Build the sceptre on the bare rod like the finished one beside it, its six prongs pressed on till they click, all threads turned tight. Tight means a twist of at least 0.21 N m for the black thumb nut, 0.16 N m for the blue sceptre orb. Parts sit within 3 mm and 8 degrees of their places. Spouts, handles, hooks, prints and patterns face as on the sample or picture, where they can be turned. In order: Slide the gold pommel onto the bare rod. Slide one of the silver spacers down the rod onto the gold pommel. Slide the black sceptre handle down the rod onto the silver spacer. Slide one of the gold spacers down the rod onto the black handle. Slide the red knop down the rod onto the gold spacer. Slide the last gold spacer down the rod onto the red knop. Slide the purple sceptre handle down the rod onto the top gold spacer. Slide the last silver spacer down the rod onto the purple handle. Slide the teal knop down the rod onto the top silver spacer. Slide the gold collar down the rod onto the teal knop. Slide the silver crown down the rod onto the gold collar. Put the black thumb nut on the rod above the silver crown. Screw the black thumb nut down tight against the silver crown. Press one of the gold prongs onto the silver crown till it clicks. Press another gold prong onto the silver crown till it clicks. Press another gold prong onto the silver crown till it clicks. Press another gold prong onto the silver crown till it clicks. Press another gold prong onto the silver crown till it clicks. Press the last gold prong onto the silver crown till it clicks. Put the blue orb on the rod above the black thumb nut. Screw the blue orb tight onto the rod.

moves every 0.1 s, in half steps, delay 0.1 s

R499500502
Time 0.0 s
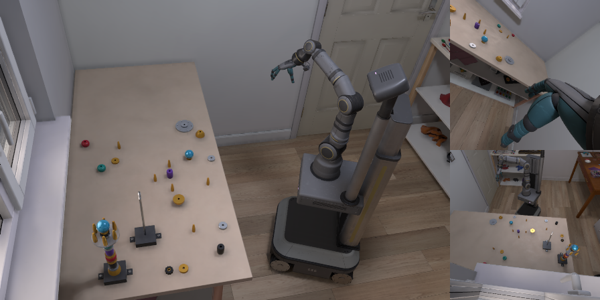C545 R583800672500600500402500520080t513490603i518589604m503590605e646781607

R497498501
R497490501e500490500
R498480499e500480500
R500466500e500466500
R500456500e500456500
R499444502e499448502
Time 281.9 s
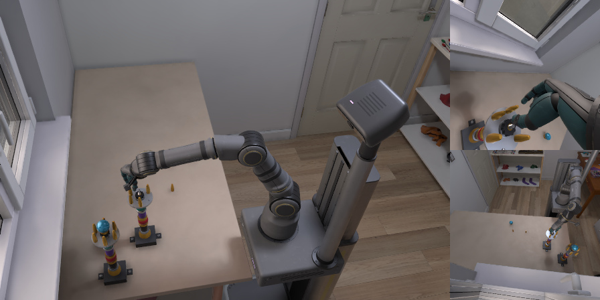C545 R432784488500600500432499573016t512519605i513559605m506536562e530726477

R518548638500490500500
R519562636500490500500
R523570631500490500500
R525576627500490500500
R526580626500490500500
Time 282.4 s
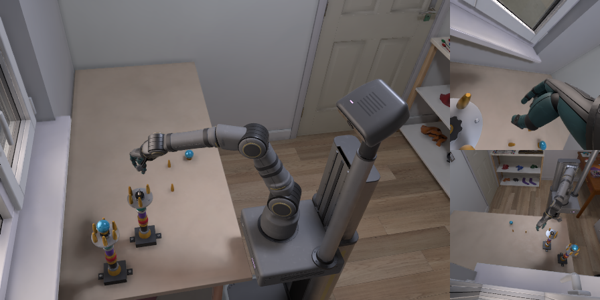C545 R435792514500600500427500568016t512519605i513560605m506537562e531726485

R526582624500490500500
R527586622500490500500e488528566
R528586620500490500500e489534573
R529588618500490500500e490540580
R529588618502490501500e493546584
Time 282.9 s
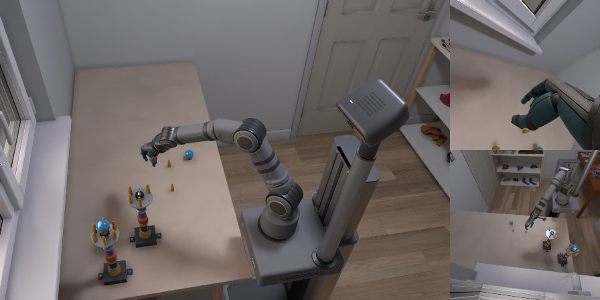C545 R441810540500600500422500562016t512519605i513560605m506537562e529731499

R530590616502490501500
R530590616502490501500
R530590614500490500500
R530592614499490502500
R529592612499490502500
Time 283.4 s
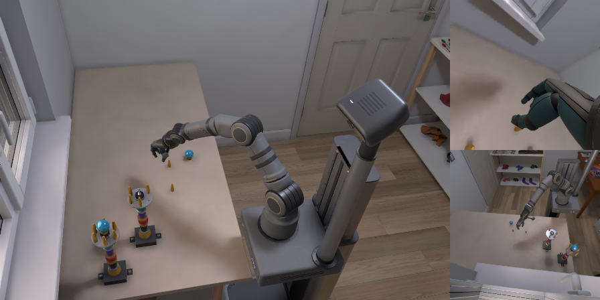C545 R447826560500600500418500557016t512519605i513560605m506537562e529741513

R529594607499492502500
R528592598500492500500
R522584578
R516570554502496501500
R509546530
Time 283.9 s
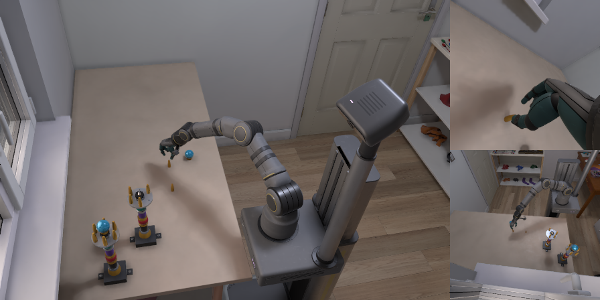C545 R453845582500600499415501552016t512519605i513560605m506537562e532763530

R504524512
hold
hold
hold
hold
hold
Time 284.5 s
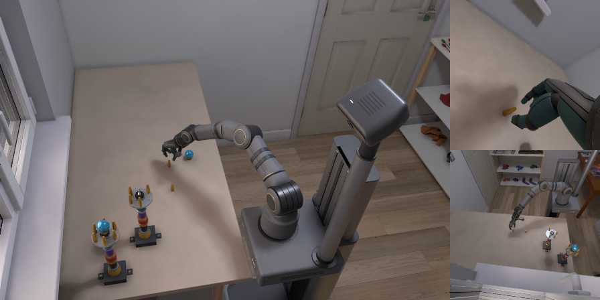C545 R453850585500600500414500552016t512519605i513560605m506537562e532765532

hold
hold
R499498497
hold
hold
R498498499
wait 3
R496520500
R490540502
R490558504500498500500
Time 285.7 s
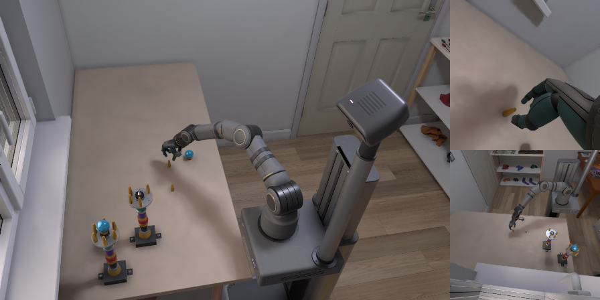C545 R453851584500600500414500552016t512519605i513560605m506537562e531767532

R492558503t500504500i499499500
R497544501t500506500i499496500
R498524499t500506500i500496500
R498508499500502500500t500505500i500496500
Rt500505500i500496500
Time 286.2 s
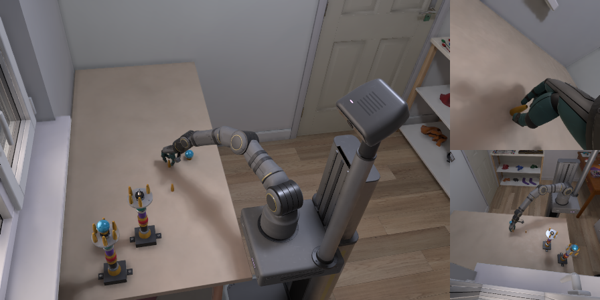C545 R452859585500600500414500551010t513524605i512557605m506536562e530774532

R500500500t500504500i500496500
Rt500505500i500496500
Rt500505500i501495500
Rt500505500i501495500
Rt500503499i500497499
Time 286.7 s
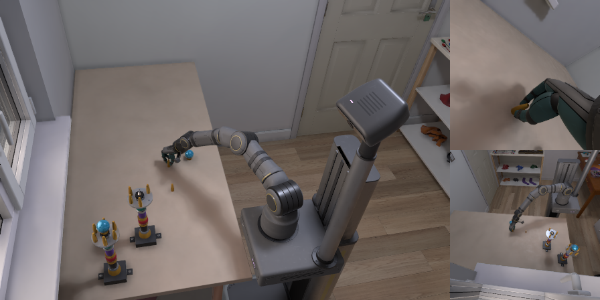C545 R452859585500600500414500552001t513530605i513552606m506537562e530774532

Rt501507497i501493497m500500498
Rt501511496i501490496m500500497
hold
Rt501511496i502490497m500500497
hold
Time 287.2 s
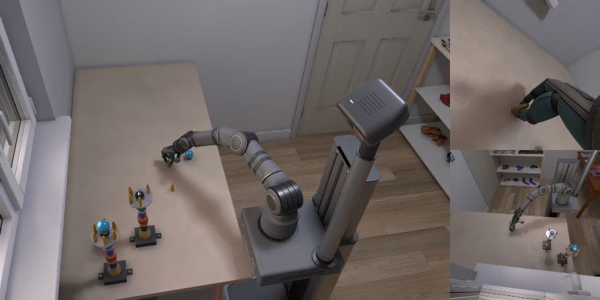C545 R452860585500600500414500552000t513531605i513551605m506537559e530774532

Rm500500497
hold
hold
R499470493500498500500m500500498
R496438483500496500500
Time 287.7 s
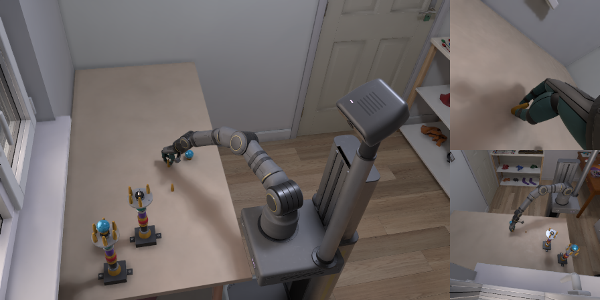C545 R452860585500600500414500552000t513532604i514551605m506537556e530774532

R492408458500490500500
R489394428500484500500i501489496m500501498
R484392402500476500500
R482394388500472500500
R480400381500470500500
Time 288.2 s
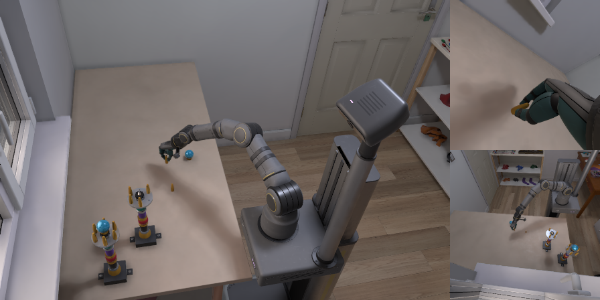C545 R450842575499600500410499544000t513531604i513551605m506538553e533755528

R481402379500470500500
R479404379498472499500
R480404377498472499500e524438462
R478406376499470497500
R478406376500470500500
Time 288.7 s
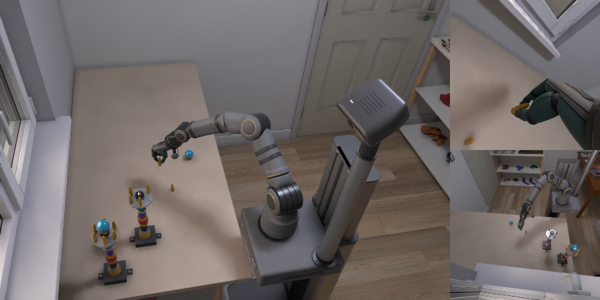C545 R446823551499600500403499526001t513531604i513551605m506538553e538741520

R478408376500470500500
R479408374500470500500
R479410374498470499500
R479410374498470499500
R479412374498468499500
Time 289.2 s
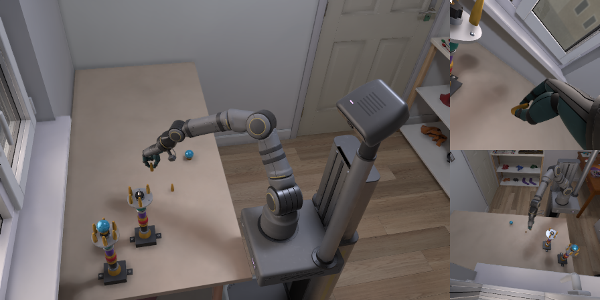C545 R442807530499600501400499508001t513531604i513551605m506538553e540734513

R480414372500468500500
R478424372500468500500
R478438376500470500500e488490478
R481472399498476499500
R488506430498484499500
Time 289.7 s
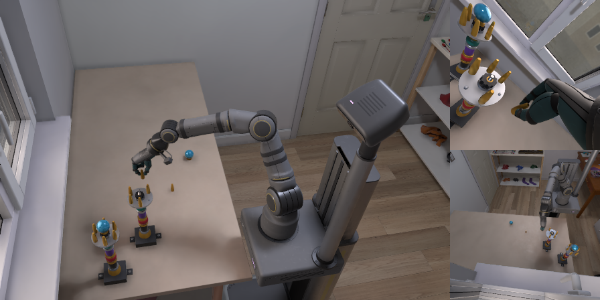C545 R437791503499600501401500485001t513531604i513551605m506538553e540729506

R494520463
R496518483500496500500
R499508493500498500500
hold
R500500500
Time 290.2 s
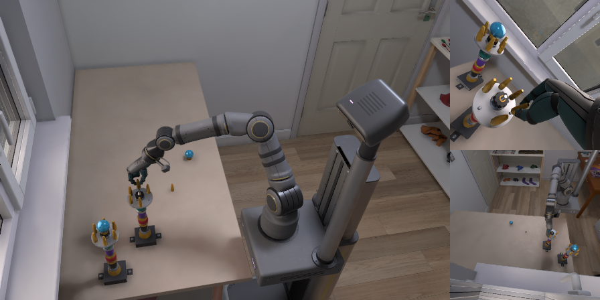C545 R436793496500600500402500480001t513531604i513551605m506538553e538730506

hold
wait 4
R499506502
R499512502
R499518502
R500520500
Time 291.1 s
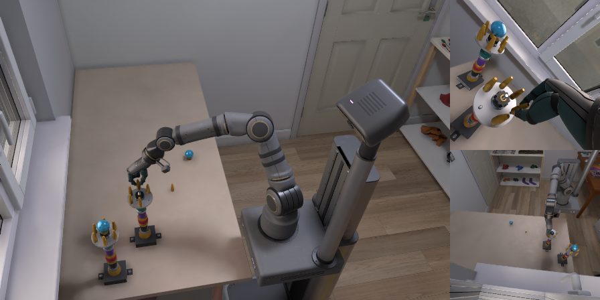C545 R436794496500600500402500480001t513531604i513551605m506538553e538730506

hold
R500510500
hold
hold
hold
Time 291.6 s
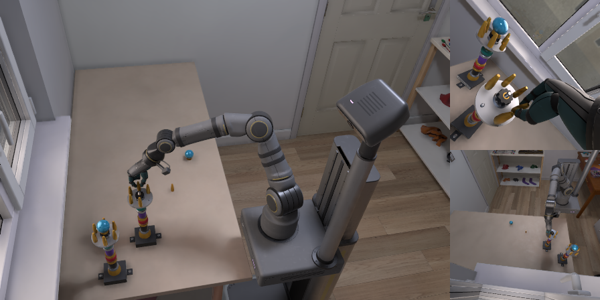C545 R436796496500600500402500480001t513531604i513551605m506538553e538730507

R500506500t503519492i504481492m500500501
R500512500t504530485i506471485
R500520500t505533481i505467480
R498524499m500500499
R499530502t511532481
